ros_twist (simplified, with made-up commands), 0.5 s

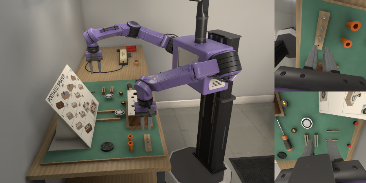R 598 -258 203, 0 0 -100, 99 -17 0, 36. L 500 239 83, 0 0 -100, 94 -34 0, 18. Base. Camera 871 1084 732, -33 -83 -45, -92 39 -4

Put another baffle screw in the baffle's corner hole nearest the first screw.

right_twist: {linear: {x: 0.000, y: 0.000, z: 0.000}, angular: {x: 0.00, y: 0.00, z: 0.00}}
right_gripper: {position: 0.036}
left_twist: {linear: {x: 0.000, y: 0.010, z: -0.025}, angular: {x: 0.00, y: 0.00, z: 0.00}}
left_gripper: {position: 0.018}
cmd_vel: {linear: {x: 0.000, y: 0.000}, angular: {z: 0.000}}
